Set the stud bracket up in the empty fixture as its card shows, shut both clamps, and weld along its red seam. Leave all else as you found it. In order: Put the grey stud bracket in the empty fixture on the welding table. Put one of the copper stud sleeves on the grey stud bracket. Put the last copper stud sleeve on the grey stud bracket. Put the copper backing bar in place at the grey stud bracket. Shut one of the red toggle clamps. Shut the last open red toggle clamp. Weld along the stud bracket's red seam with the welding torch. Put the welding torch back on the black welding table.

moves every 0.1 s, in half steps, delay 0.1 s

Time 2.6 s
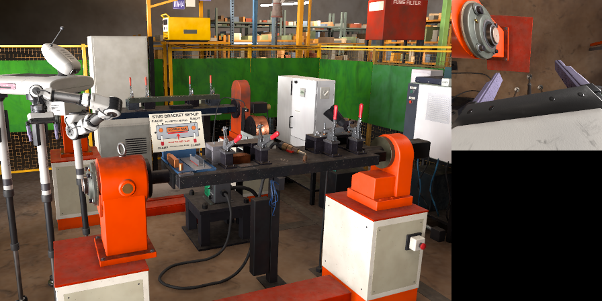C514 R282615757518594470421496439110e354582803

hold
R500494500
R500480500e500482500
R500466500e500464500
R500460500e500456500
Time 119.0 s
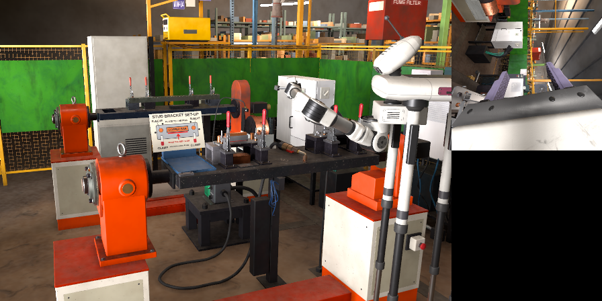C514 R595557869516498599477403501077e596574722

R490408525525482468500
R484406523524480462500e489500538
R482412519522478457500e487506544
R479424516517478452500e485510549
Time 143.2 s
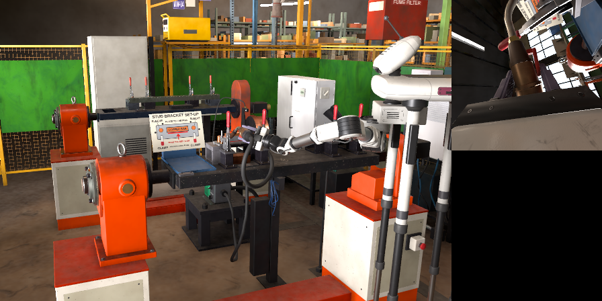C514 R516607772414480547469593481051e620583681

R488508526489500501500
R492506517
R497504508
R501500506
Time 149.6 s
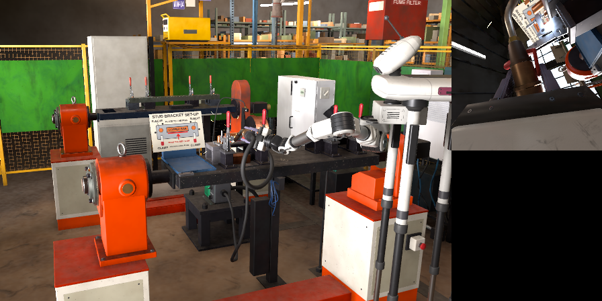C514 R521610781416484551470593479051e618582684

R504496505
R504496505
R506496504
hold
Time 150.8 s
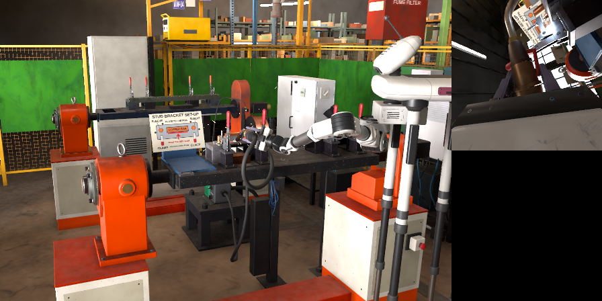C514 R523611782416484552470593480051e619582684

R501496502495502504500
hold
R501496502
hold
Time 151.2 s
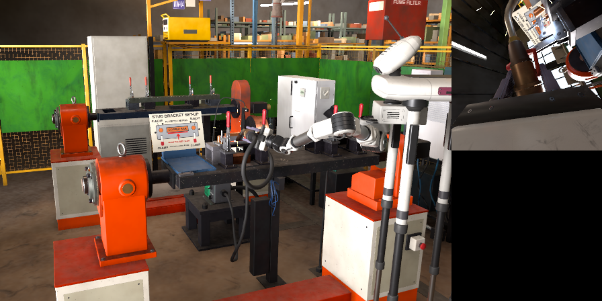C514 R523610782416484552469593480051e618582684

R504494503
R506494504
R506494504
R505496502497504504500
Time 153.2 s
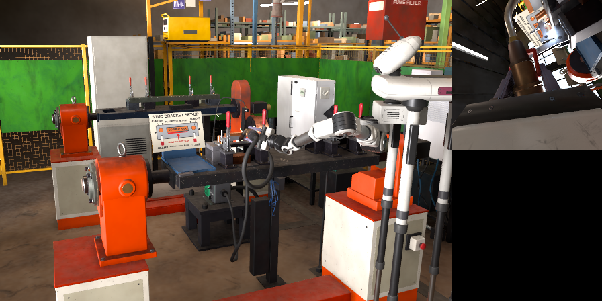C514 R526610784417484554469593480051e619582683

R505496502
hold
R503496501
R504496503
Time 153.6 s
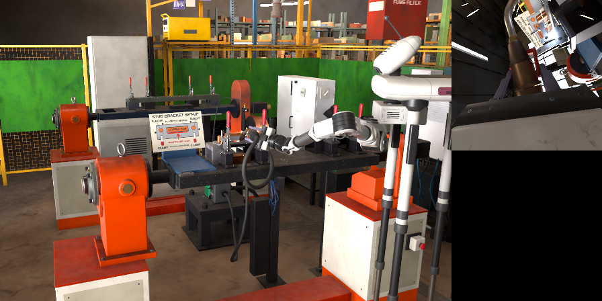C514 R527610784417484554469593480051e619582683

R505494502
R505496502
R504496503
R504496503
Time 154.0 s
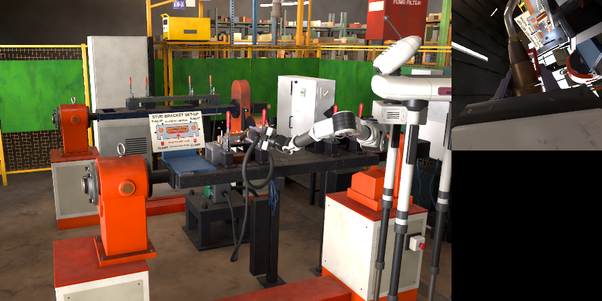C514 R527610784417484554469593480051e620581683

hold
R505494502
R506496504495504504500
hold
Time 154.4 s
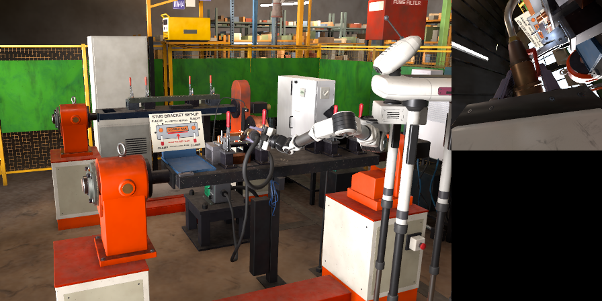C514 R528610784417484554469593480051e620581683

R503496501
hold
R505496502
hold
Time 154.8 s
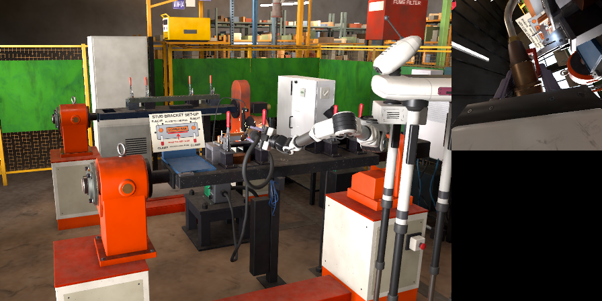C514 R528610785418483555468593481051e620582683

R504496503
R504496503
R505496502
R505496502496502502500
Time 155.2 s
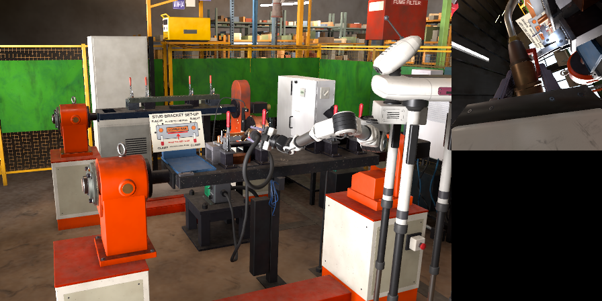C514 R529610785418483555468593480051e620581683

hold
R503494501
R504496503
R505496502
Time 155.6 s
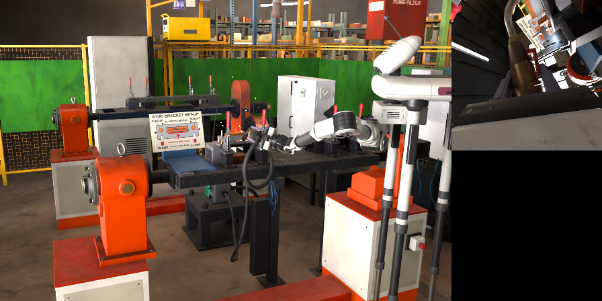C514 R530610785418484555469593481051e620581683

R505496502
R504496503495502504500
R504494503
R505496502
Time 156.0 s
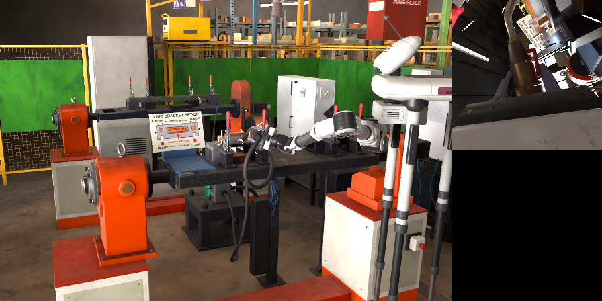C514 R530610785418484555469593481051e620581683

R505496502
R504496503497502504500
R504496503
R505494502
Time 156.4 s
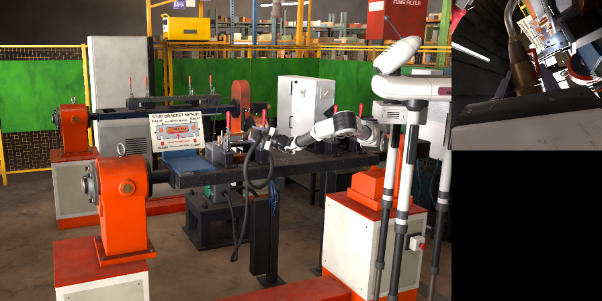C514 R531610786418484555468593481051e620581683

R505494502
R504496503
R503496501
R503496501497502504500
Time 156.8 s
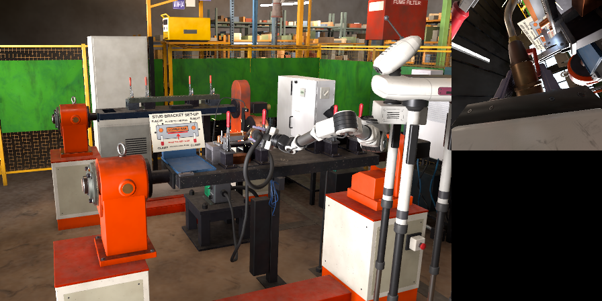C514 R532610786419484556468593481051e620581683

R504494503
R505494502
R505496502
R503496501
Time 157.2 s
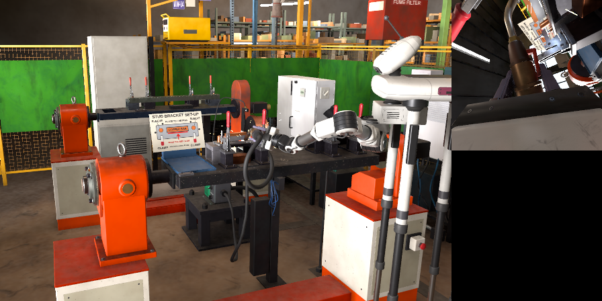C514 R532610786419484556468593481051e621581683

R503496501
R504496503
R505494502
hold
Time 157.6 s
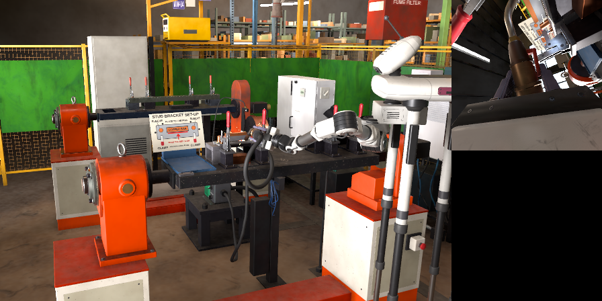C514 R532610787419484556468593481051e620581683

R504496503497502504500
R504496503
R505496502
hold
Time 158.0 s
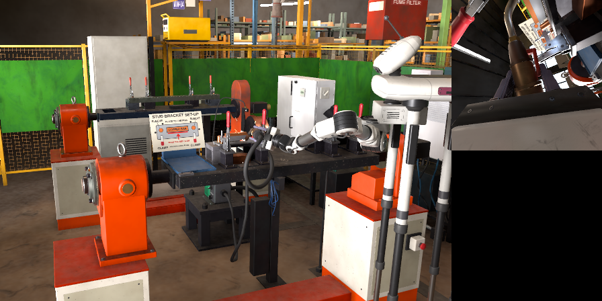C514 R533610787419484556468593481051e621581683

R504494503
R508482489
R518456463
R528440436
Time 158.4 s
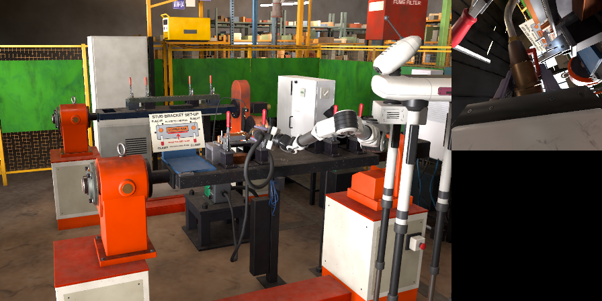C514 R534610786419484557468593481051e622580682

R541448417497496508500e599484452
R543470407496492511500e600512444
R532486403498490510500
R516494411497490508500
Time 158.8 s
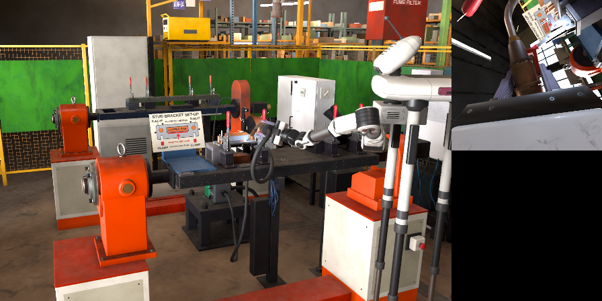C514 R542601770418483555467592480051e642576672

R498500424495488509500
R487510440499488512500
R488528450509490515500
R495536460514492516500
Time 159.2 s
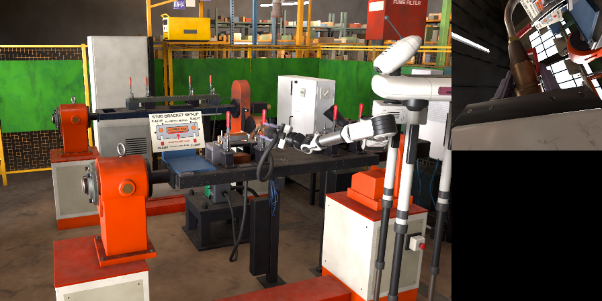C514 R543602753415479547466592479051e653583666

R499522478507494510500
hold
R501494502494500505500
hold
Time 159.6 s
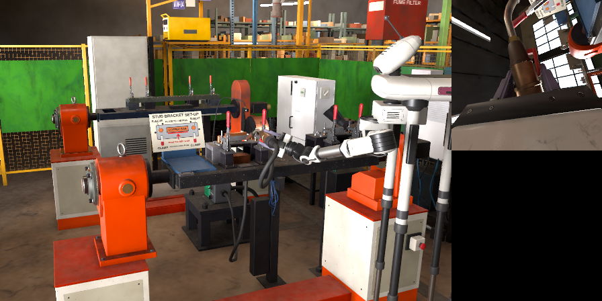C514 R542607748414470541462591486051e653595662

hold
hold
hold
hold
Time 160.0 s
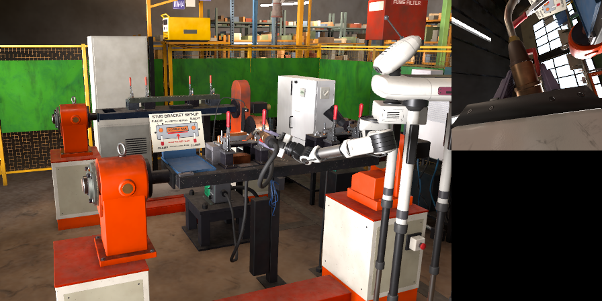C514 R542607748414470542461591486051e652596662

hold
R508496485499494503500
R514498469505488502500
R519504460508484503500
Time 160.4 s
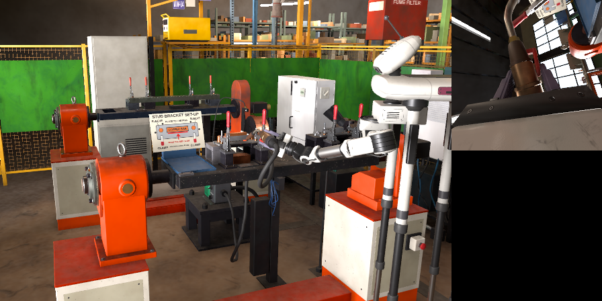C514 R542607747413470540462591486051e653596662

R518508458510482502500
R519510460512482501500
R517514461512482501500
R518520463511482499500
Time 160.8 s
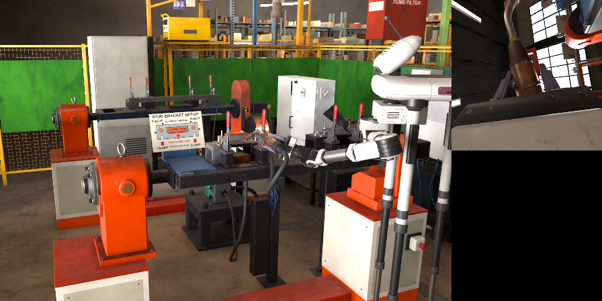C514 R546610738409467525465593493051e658601660

R518526463513480499500
R516534468515480495500
R516536473515482495500
R515540475515484495500
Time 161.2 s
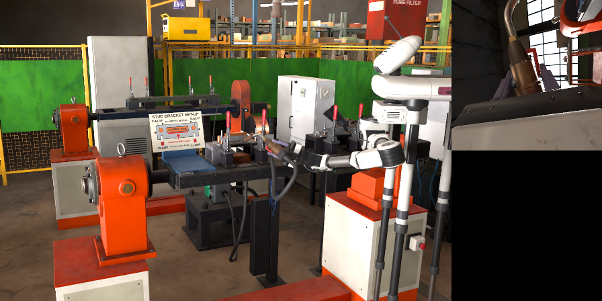C514 R550616730405468506469595502051e661609659

R512540474515484495500
R510542475515484495500
R510542475517482494500
R510544473519482493500
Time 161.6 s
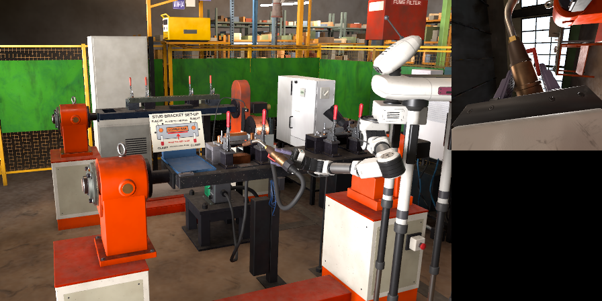C514 R553626724404474490472595514051e662620659

R507544472519484493500
R504548471519484493500
R503548472521484492500
R501548473522484490500
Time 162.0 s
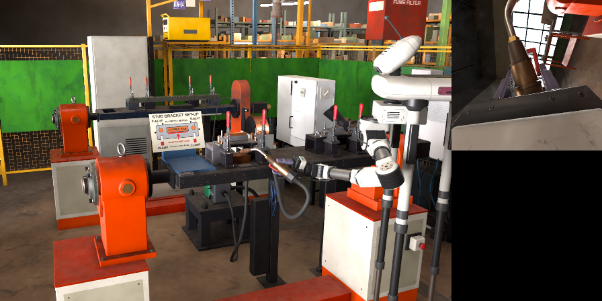C514 R554637718405483474475593529051e662631661

R501548473522484490500
R502546471521484492500
R503544468521484492500
R504544465523482492500
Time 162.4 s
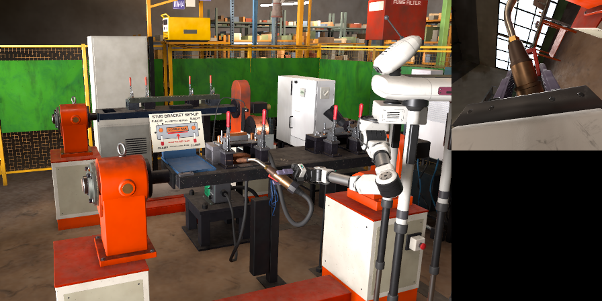C514 R554648711408496461477587544051e663640663

R504540465523482492500
R506538460522482494500
R507536455522482494500
R507534453523482493500
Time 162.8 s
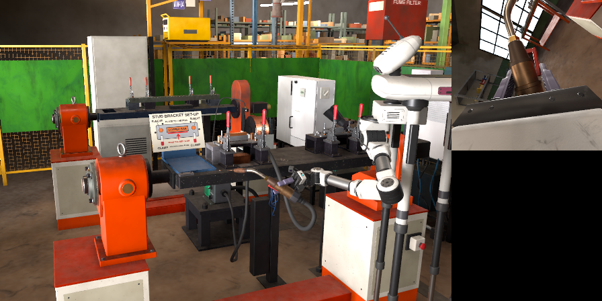C514 R555658703414511450476577558051e666647666

R508530452523482493500
R510528451522482494500
R512522450522480494500
R514518449522480494500
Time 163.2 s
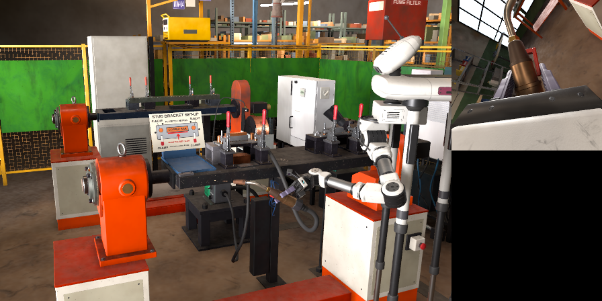C514 R556666692422526443471565570051e671652667

R516512449520480495500e519518507
R519504447518478496500
R521498446519476498500
R521492446519476498500
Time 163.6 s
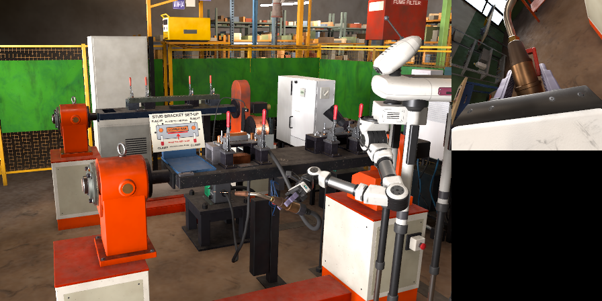C514 R560670681433541438462553576051e675656669

R522490448519476498500
R524486447519474498500
R526484446519474498500
R526480448518474500500
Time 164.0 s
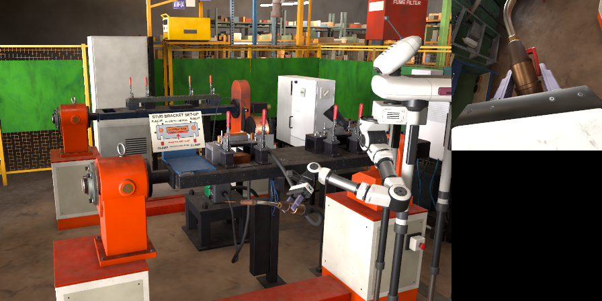C514 R564669669446553435448540575051e676657670

R527476450516472501500
R528470452514472502500
R529464453514472502500
R529462453512470503500
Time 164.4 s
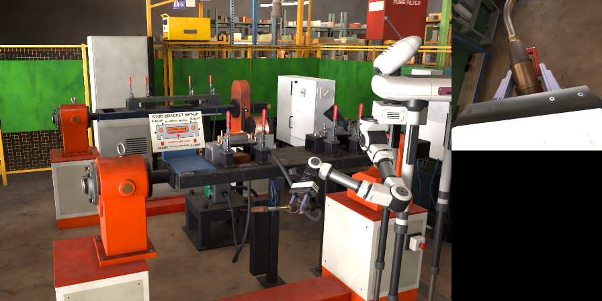C514 R570665657459563434434529569051e676657670

R527458454512468503500
R530456455511468506500
R531454457511470506500
R531452457509470505500e489470485
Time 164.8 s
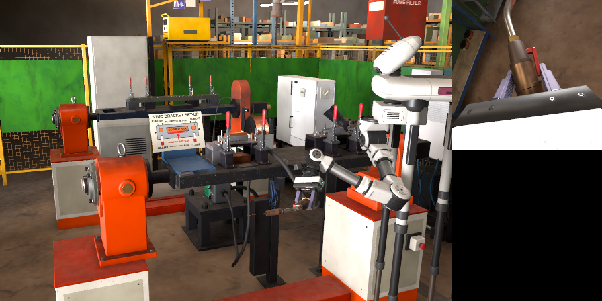C514 R576658647473570434419520555051e673654668

R532450456507470506500e498446477
R535446457507470506500e511426471
R535442457504470505500e517416470
R536440459503470505500e519414474
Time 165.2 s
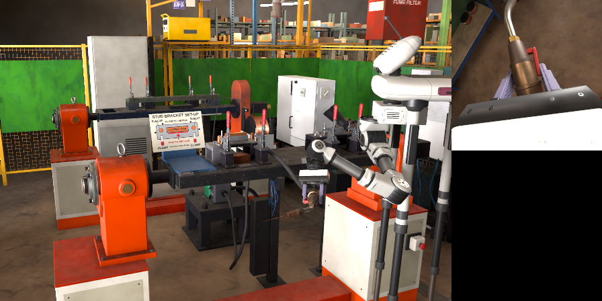C514 R583648638486575436407512535051e672644664

R535442462503472505500e521418479
R529452469503478505500e516428486
R521464475502486504500e514444491
R512480483e514468496
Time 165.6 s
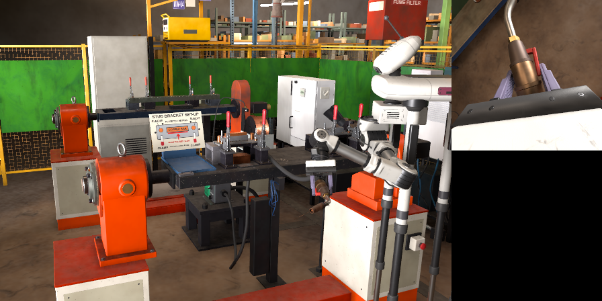C514 R590637631497578438401507514051e674628660

Re508486498
hold
R505494491497502499500
R505494491
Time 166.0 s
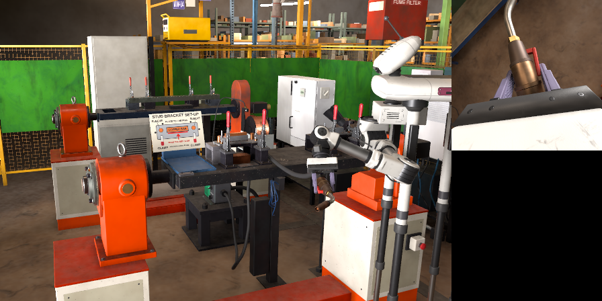C514 R591636630498579438401507511051e675624659

hold
hold
hold
hold
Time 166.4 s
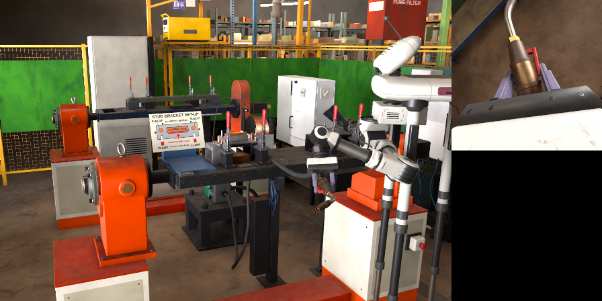C514 R591635630499579438401507511051e675624659

hold
hold
hold
hold
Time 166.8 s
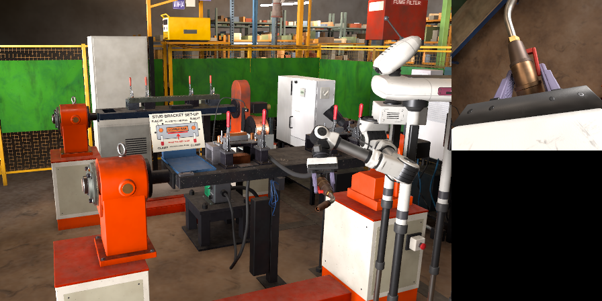C514 R591635630499579438401507511051e675624659

hold
Re513482499
Re521458497
R506494489e530434497
Re529424500
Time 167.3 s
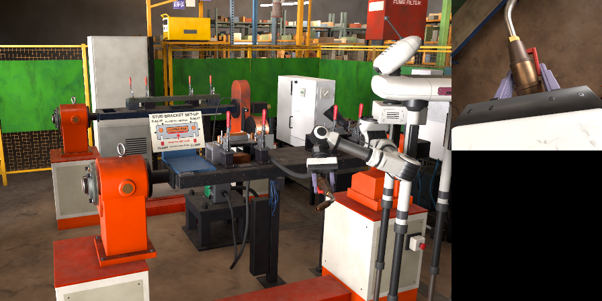C514 R591635630499579438401507511051e676620659

Re526420503
Re523420507
R507496490e521414512
Re518414516
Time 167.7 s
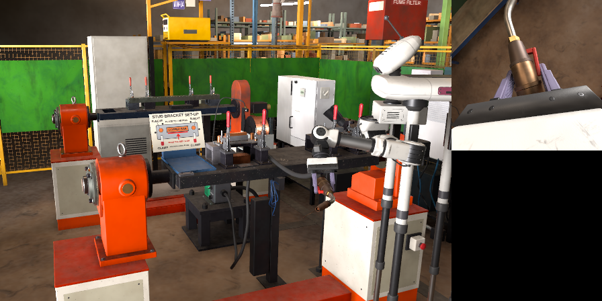C514 R590635630499579438401507511051e681604659

Re511418519
R507494490e508420523
Re507440519
hold
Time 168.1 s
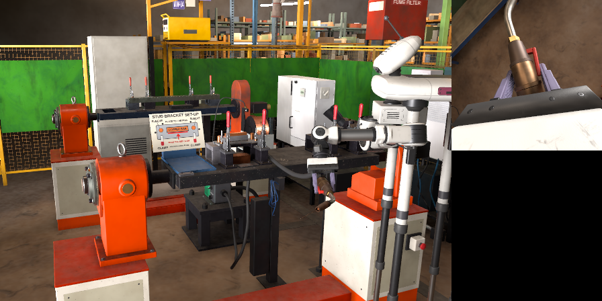C514 R590636630498579438401507511051e682586663

hold
hold
R506492513496500502500
R508490540496498502500e504488505
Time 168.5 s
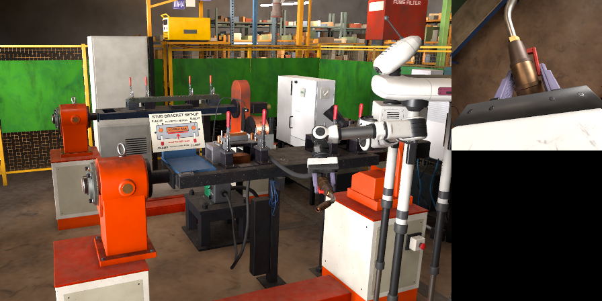C514 R591635630498579438401507511051e682583664

R508490565498498501500e501482506
R507490581500498500500e492482506
R504490589498496501500e484488503
R503490591498496501500e478498499
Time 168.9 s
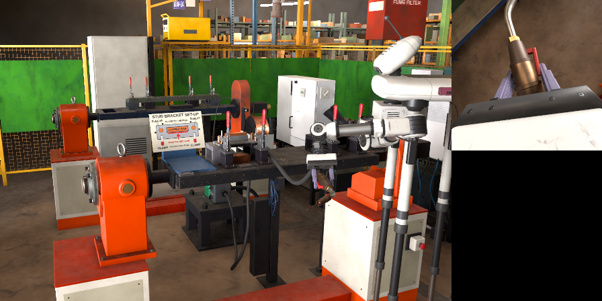C514 R592634643499578438401506509051e682580665

R505490590498496501500e475498498
R506490588500496500500e470490503
R506490588498496501500e467484504
R507492590497496499500e460496499
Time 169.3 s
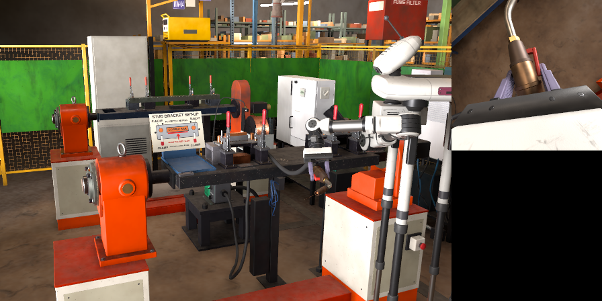C514 R593633662501578438400505505051e676579665

R508494589497496499500e454504497
R509496584500496500500e454498501
R509496582e456490505
R511496581498498501500e452484511
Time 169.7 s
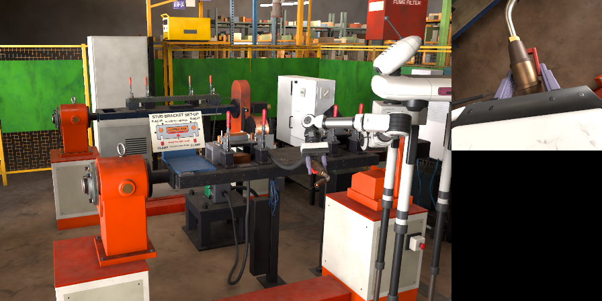C514 R594632681503578438400504501051e666579665

R511498581497496499500e444496508
R510500579497496499500e437504507
R510500579497498499500e435498513
R510500579497498499500e437484521
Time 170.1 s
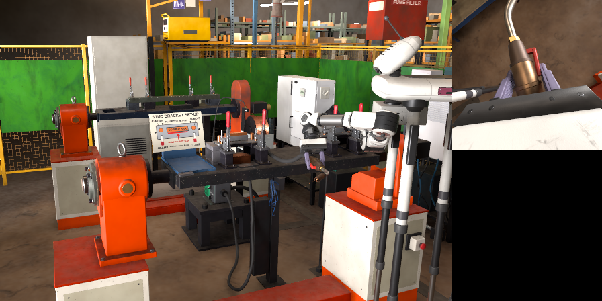C514 R596632701504579438400503498051e650578669

R511500581497498499500e435480531
R511502581497498499500e435478535
R512502578496498500500e432478538
R512500578496498500500e432478543
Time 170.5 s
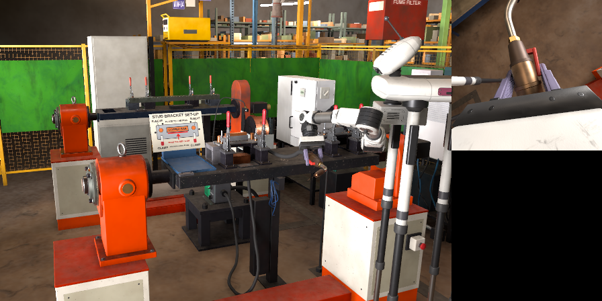C514 R598633719505579439400503495051e636574677

R510500579497498499500e432480547
R510502579497496499500e433482551
R509504575e437482554
R510504573496498497500e442484556
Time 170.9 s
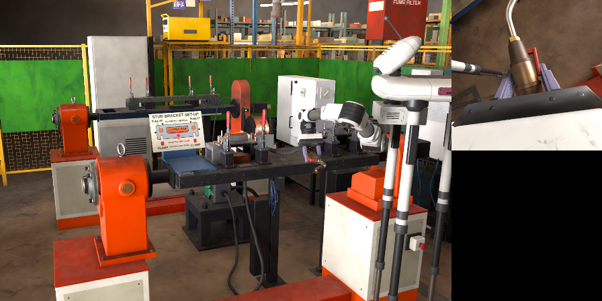C514 R600634734506579439400502493051e625572685

R509502571496496497500e440496555
R509502571e440506555
R507504572496498500500e444502559
R508504569496498500500e452496562
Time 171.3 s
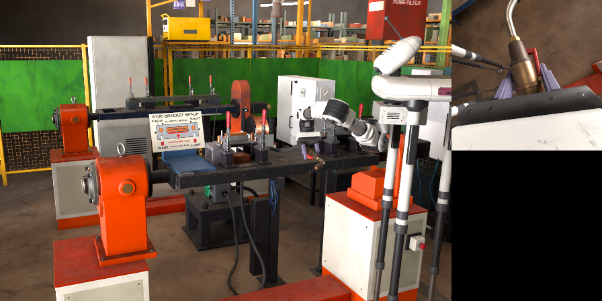C514 R602635749508579440401502490051e612571697

R508502569496496497500e455492565
R509504571496496497500e459492568
R507504572e462494571
R509504571496498500500e466498569
